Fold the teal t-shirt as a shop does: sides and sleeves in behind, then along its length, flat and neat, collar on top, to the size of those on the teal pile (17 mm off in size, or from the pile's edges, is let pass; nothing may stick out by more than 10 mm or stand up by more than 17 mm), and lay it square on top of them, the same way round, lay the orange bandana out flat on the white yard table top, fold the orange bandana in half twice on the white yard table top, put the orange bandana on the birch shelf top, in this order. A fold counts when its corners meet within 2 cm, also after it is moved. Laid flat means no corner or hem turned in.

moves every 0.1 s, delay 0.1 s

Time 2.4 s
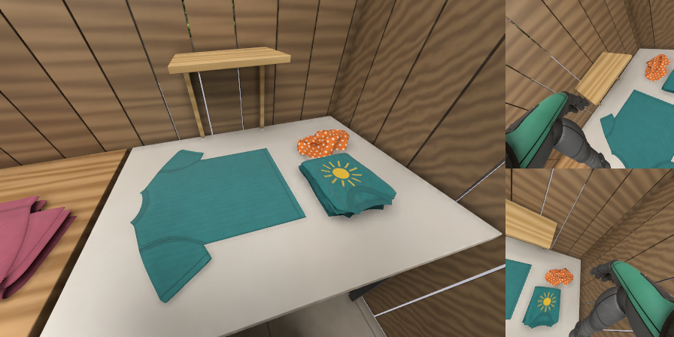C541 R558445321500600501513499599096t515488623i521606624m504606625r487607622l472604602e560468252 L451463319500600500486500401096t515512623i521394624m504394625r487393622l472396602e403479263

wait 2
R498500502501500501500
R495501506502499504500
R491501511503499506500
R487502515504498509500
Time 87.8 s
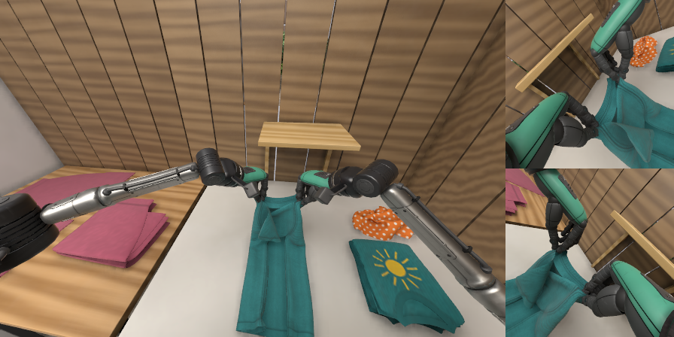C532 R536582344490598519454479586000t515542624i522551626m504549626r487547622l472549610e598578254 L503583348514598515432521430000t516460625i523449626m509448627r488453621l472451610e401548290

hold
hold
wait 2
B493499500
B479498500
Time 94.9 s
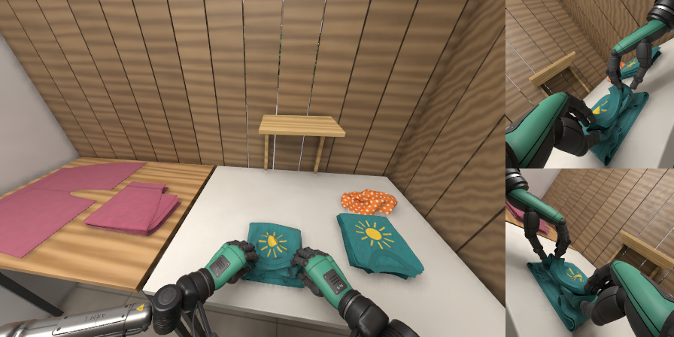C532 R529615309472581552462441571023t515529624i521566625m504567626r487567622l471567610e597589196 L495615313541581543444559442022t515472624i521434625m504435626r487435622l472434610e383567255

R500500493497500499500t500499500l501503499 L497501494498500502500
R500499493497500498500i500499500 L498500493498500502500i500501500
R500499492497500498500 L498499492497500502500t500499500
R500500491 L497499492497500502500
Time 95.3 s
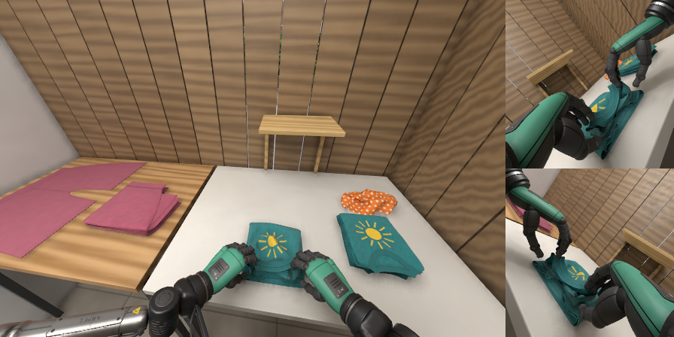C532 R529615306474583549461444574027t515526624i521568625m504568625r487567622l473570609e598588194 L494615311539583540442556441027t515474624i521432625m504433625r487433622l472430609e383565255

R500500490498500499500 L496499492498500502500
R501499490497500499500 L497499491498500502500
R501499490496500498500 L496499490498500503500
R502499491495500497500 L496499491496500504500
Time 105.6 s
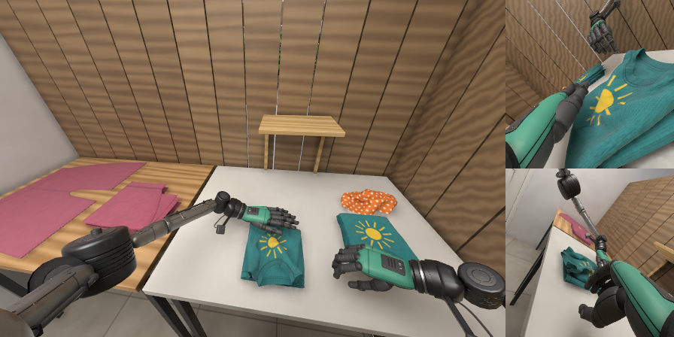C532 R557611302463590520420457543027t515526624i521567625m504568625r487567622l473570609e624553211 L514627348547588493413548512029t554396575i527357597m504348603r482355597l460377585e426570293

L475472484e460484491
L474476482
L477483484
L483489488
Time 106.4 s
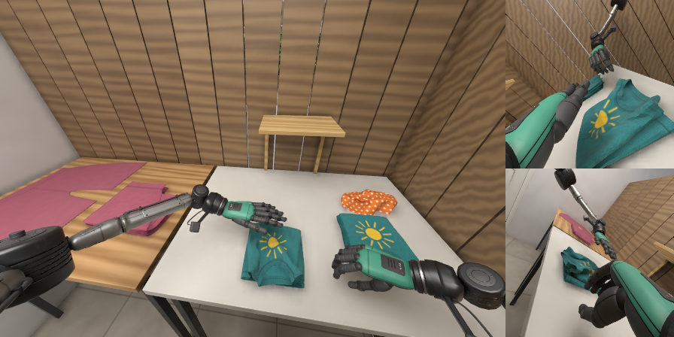C532 R557611302463590520420457543027t515526624i521567625m504568625r487567622l473570609e624553211 L501613338547588493413547512029t555396574i527357597m504347602r482355597l460377585e405563286

R496499501500498500500 L499498494500500502500
R491499503501495501500 L497496487501500505500
R485498505501491502500 L495494479501500508500
R480499506501489503500 L494492473501500510500
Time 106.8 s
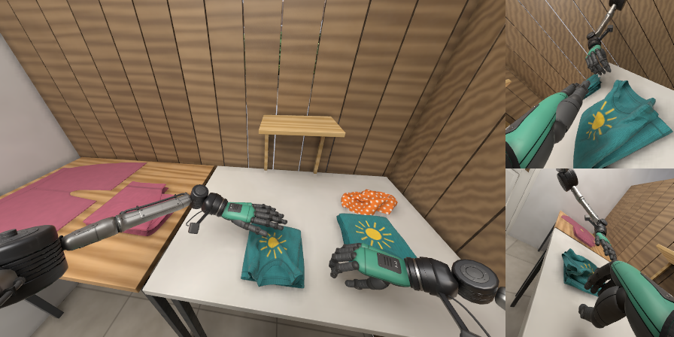C532 R554611303461590519419457539027t515526624i521567625m504568625r487567622l473570609e624556212 L500612335543590494411543513029t555396574i527357597m504347602r482355597l460377585e403562286

R478498507501488503500 L493491470502500510500e481479493
R478498507501487503500 L493491469502500511500e482478494
R478498507501487503500 L493491469501500511500e485480494
R478499507501488503500 L494492470501500510500e488483494
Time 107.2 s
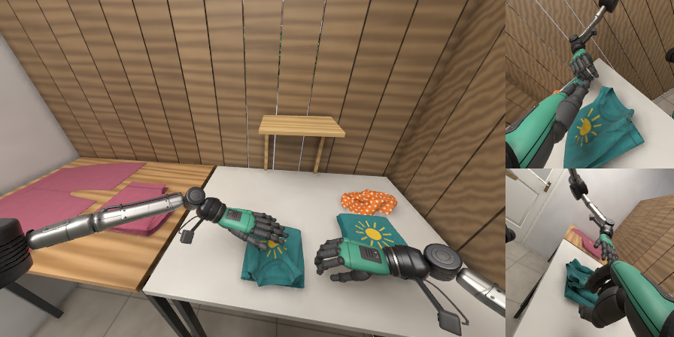C532 R545610306455588513415453524027t515526624i521567625m504568625r487567622l473570609e619567219 L497609323529596497405529513029t555396574i527357597m504347602r482355597l460377585e396554283

R482498506501490502500 L495492476501500508500
R487498504501493502500 L496495481501501507500
R493499502500496501500 L498498490
hold
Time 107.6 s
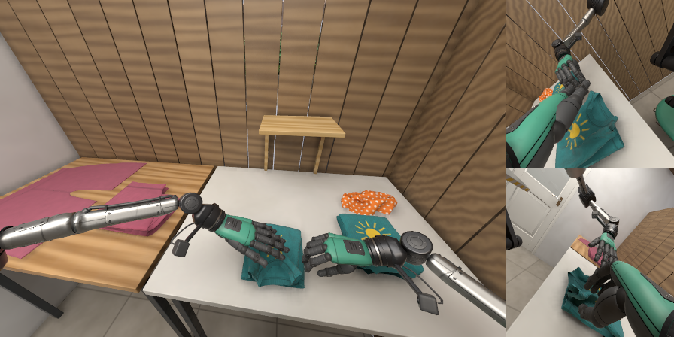C532 R539610308450587508414450513027t515526624i521567625m504568625r487567622l473570609e614575227 L494607314518598498403518514029t555396574i527357597m504347602r482355597l460377585e392549281

L500500500
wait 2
Lt503502501i499501501
Lt519519511i498509510m500506506r501502502l500500501
Lt521548530i496518517m500521516r502510510l502502503
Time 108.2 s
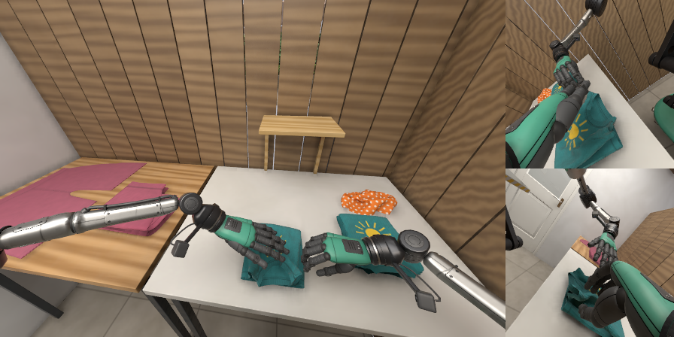C532 R538610308451587507414450512027t515526624i521567625m504568625r487567622l473570609e613575228 L494607314517598498403518514029t556396575i527357597m504347602r482355597l460377585e391548281

Lt500576544i496527521m500534519r503518516l505508510
Lt457590540i496526517m500535515r504529519l509515515
Lt445571521i498520510m500524508r503521513l509515513
Lt458542504m500514503r502516508
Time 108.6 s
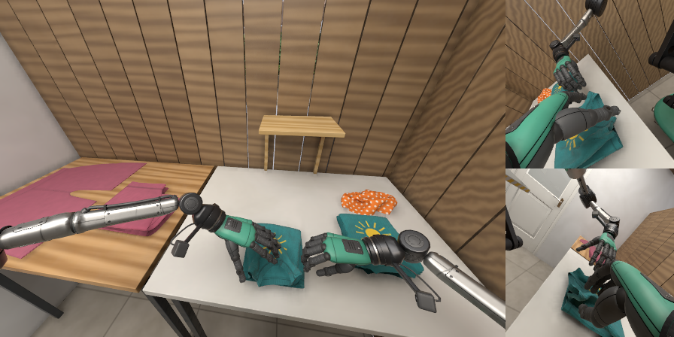C532 R538610308450587507414450512027t515526624i521567625m504568625r487567622l473570609e613575227 L494607314518598498403518514072t563469619i522384619m504380622r485374614l465385594e391548281

Lt482519497r501510503l503504503
Lt494508498
Rt500499500i500502500m500502500r500502500l500502500 Lt493494500i500511501m500506500r500509500l501504503
Lt494488501i500516502m500511500r500511500l501508504
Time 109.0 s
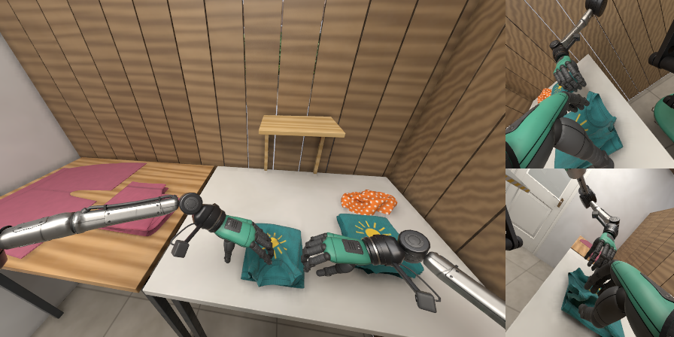C532 R538610308451587507414450512027t515526624i521567625m504568625r487567622l473570609e613575227 L494607314518598498403518514096t521512623i521394624m504394625r487392621l471395602e391548281

R499500500m500501500r500502500 Li500516501m500513500r500512500l501508504
Rt500499500 L501501499t499490500i500514500m500512500r500513500l501506503
R498501501 L501502499t500489500i500512500m500512500r500513500l501506503
R498501501 L501502499t500489500i500512500m500512500r500512500l500507503
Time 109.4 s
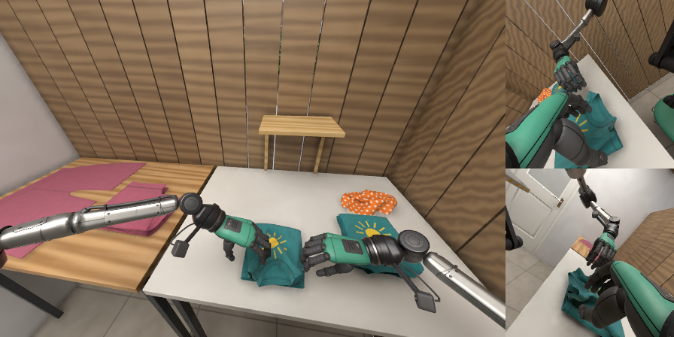C532 R538610308451587507414450512029t515525624i521569625m504569625r487570622l473572609e613575228 L494607314518598498403518514074t515499625i521413625m504407625r488406621l472404606e391548281

R497501501500500501500 L501502500500500501500t500488500i500512500m500512500r500512500l500510502
R497501501 L501503500t500490500i500510500m500512500r500512500l500511501
R497501501 L501503499t500490500i500505500m500512500r500512500l500511500
R498501501 L501503499t500491500i500503500m500505500r500505500l500510500
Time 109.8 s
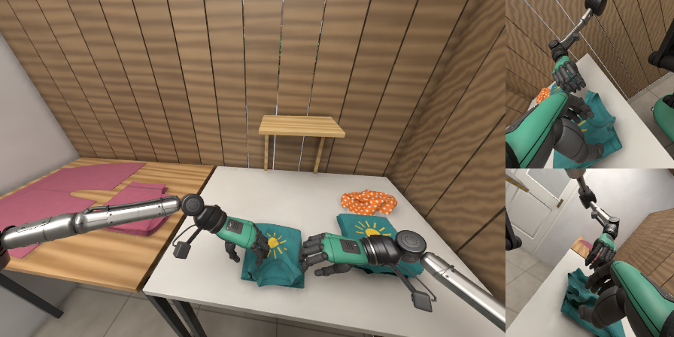C532 R537610308450586507415449512030t515525624i521569625m504569625r487570622l473572609e612576228 L495608314517599498402517514045t515485625i521428625m504422625r488422621l473416610e392549281

R497501501 L502503499t500497500m500504500r500504500l500505500
R497501501501500501500 L501503499t500497500l500504500
R497501501 L501503499500500501500t500497499i500502500l500504500
R497502500 L500503500t500499500i499500500l500501500
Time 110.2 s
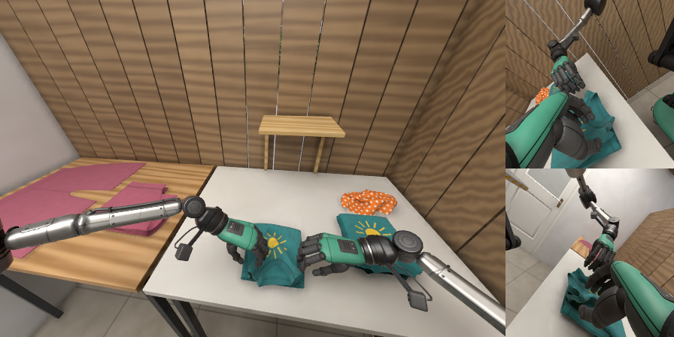C532 R536611309449586507415449512030t515525624i521569625m504569625r487570622l473572609e611577229 L495610313517599498402517514033t515478625i521431625m504430625r488430621l472425609e392549281

R497502500 L501503500t500496499i500502500m500501500l500502500
R497502500 L501504500t500500501i500499500
R498502500 L501504499
R498502500500500501500 L500503499t500501500
